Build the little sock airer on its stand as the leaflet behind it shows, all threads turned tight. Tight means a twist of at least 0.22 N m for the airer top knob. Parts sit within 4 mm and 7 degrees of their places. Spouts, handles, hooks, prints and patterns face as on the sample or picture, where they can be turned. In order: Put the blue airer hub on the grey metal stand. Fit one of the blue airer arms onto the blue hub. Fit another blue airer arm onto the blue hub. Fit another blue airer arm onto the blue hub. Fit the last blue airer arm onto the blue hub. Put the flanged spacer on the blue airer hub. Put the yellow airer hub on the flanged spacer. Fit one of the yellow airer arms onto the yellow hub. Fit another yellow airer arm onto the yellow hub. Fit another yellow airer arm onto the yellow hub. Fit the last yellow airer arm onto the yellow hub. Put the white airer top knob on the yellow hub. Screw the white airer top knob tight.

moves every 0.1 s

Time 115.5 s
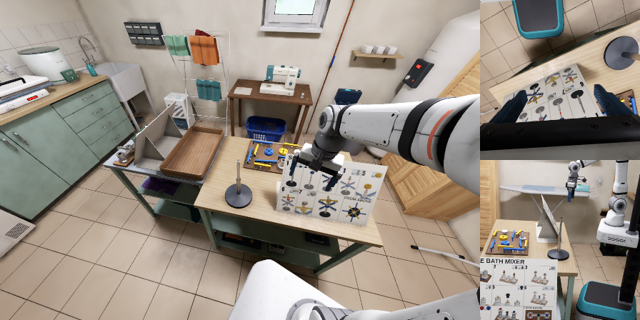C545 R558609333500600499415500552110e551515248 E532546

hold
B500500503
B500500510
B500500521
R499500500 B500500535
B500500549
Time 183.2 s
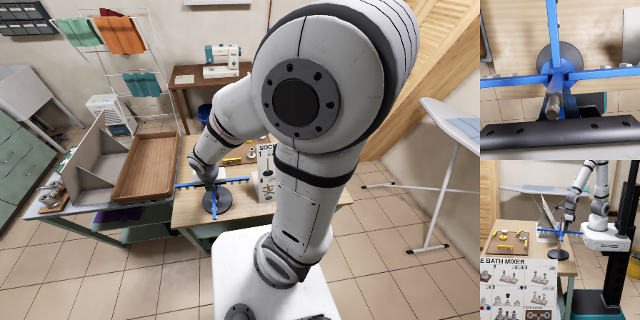C551 R473645331499599513599500514011e517515285 E491551

R500498500
R500497500
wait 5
R500499500
hold
hold
R500500500
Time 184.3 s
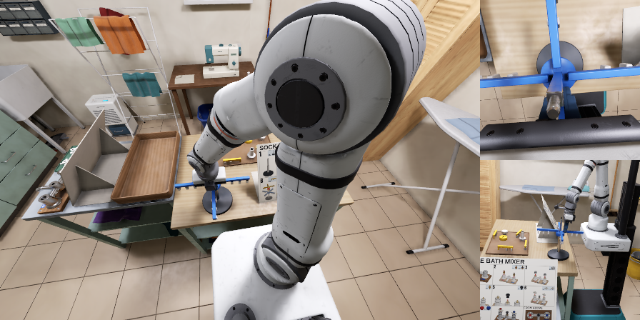C551 R474645330499599512599500514011e518514284 E491551

R500502500500500500510
R500502500500500500509
hold
hold
R500498500500500500505
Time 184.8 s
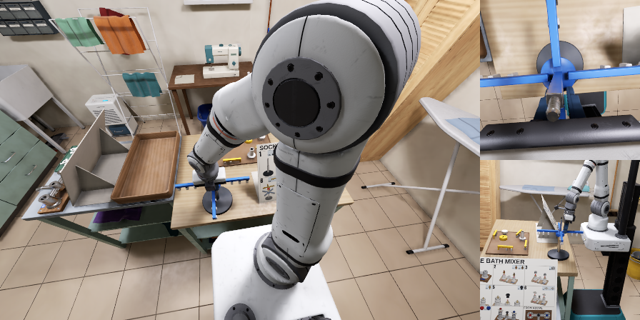C551 R473645331499599512599500514021e518515285 E491551

R501489499
R503479498501501500500
R515472499502505500500
R527471503503510500500
R533476514503515500500
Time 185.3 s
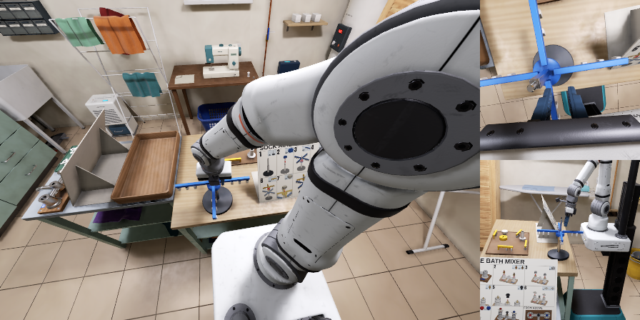C551 R481634331500599515600500504026e528513275 E491551

R531483525504517500500
R524492535504518500500
R518498540504519499512
R513504545504519498500
R510509549504518498500
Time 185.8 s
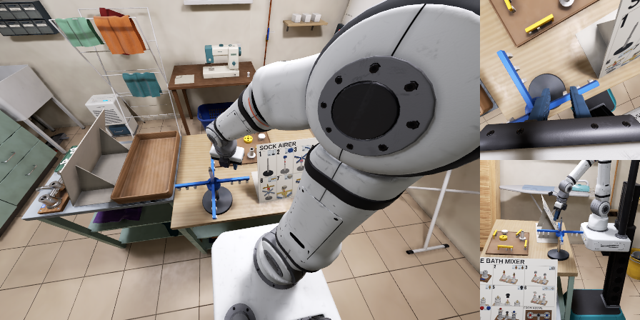C551 R491631350507598520596499471036e528513278 E491551

R510513551504518498500
R511516552505517498500
R512519552505516498500
R512521551505515498500
R513523550504514497500
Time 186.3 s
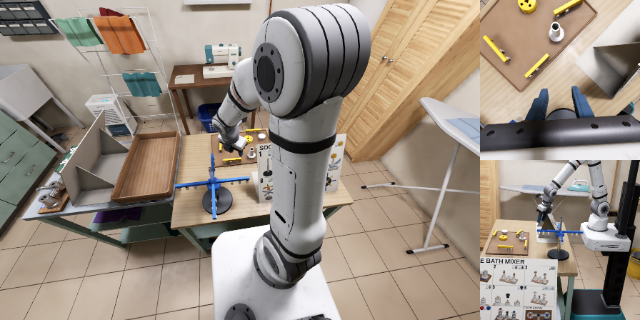C551 R497640376516596524584500445038e518518300 E491551

R514525548504513497500
R515528547504513497500
R516529545505513497500
R517531542504513496500
R519532538504513496500
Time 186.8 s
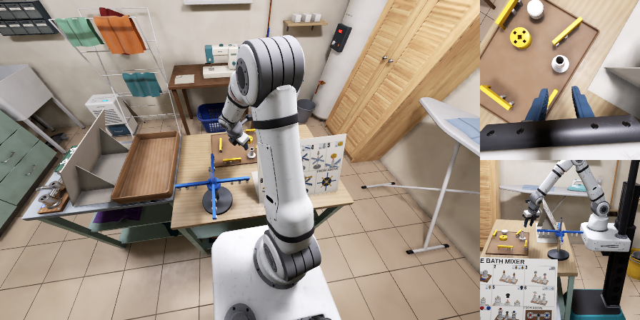C551 R506654399528593525568499427038e512529323 E491551

R520531530503512497500
R519527521503510497500
R516519511502508498500
R513512503501506499500
R508505500
